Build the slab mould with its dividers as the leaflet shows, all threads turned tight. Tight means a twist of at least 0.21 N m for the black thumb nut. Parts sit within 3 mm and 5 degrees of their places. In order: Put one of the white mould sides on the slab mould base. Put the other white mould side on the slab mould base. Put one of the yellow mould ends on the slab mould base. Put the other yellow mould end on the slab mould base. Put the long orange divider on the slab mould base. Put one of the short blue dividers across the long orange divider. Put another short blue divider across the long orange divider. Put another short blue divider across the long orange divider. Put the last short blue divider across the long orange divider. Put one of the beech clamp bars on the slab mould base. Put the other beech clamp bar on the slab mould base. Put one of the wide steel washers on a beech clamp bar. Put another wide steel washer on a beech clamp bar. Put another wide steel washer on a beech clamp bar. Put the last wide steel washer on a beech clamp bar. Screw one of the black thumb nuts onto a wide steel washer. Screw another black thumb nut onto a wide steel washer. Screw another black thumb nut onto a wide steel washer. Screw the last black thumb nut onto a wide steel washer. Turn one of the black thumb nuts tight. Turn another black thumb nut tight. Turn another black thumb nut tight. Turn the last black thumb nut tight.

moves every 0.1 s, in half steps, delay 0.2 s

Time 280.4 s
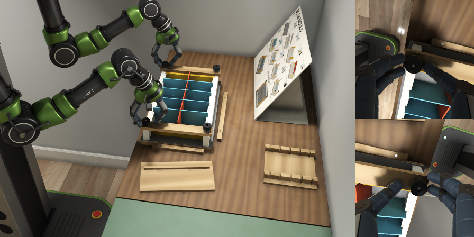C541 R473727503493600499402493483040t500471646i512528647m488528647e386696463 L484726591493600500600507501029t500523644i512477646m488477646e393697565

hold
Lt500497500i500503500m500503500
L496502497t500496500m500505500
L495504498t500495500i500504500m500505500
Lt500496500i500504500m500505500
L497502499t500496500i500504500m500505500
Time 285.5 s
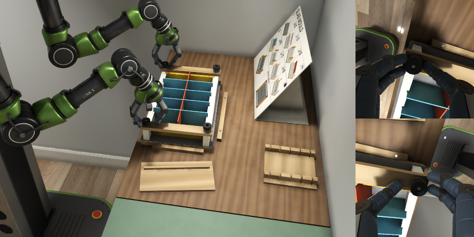C541 R473727503493600499402493483040t500471646i512528647m488528647e386696463 L484727591493600500600507504025t500522646i512480647m488479647e392697565

L496498497500536500500t500486494i500511496m500511496
L496498497500570500500t500481491i500515494m500515494
L496498497500596500500
L496498497500608500500t500480491i500517493m500513495
L497496499500614500500i500518493
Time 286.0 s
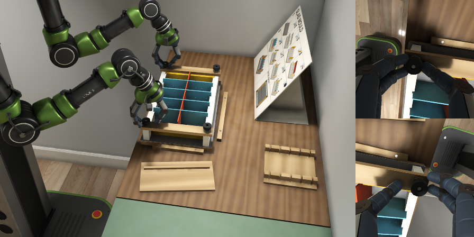C541 R473727503493600499402493483040t500471646i512528647m488528647e386696463 L484727591493600501598507483017t500518644i512482646m488484645e393697565

L497496499500616500500t500480491i500520492
L497496499500616500500
L497496499499610498500
L500496500497582499500
hold
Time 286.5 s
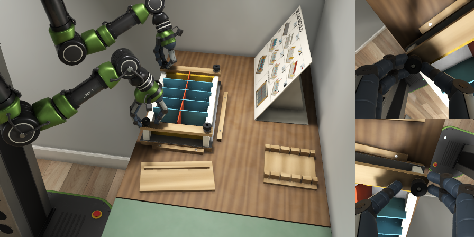C541 R473727503493600499402493483040t500471646i512528647m488528647e386696463 L483727591495600507559508420016t500517644i512482646m488486645e399697568

hold
L500496500500508500500
Lt500481492m500508497
hold
Lt500483493m500507498
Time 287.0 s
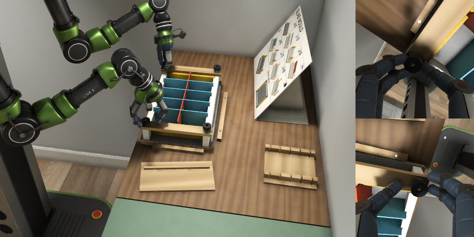C541 R473727503493600499402493483040t500471646i512528647m488528647e386696463 L483727591498600506535507407015t500517644i512481647m488488645e403696570

Lt500492497i500510497m500503499
Lt500501500i500501500m500500499
Lt500502500i500499500m500498500
Lt500503500i500498500m500497500
Lt500503500i500497500m500496500
Lt500503500i500497500m500496500
Lt500501500m500496500
Lm500498500
Lt500502501m500495501
